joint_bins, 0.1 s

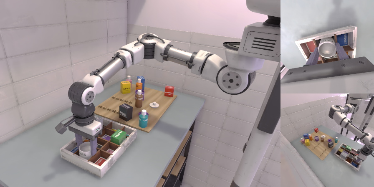R joints 2 99 -106 99 96 -74 -4, 604 369 60, 0 -1 -100, 99 16 0, 53. Torso joints 658. Base. Camera 140 711 562, 52 -74 -44, -80 -60 6

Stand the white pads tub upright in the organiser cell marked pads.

128 128 128 128 128 128 128 149 128 128 128 128
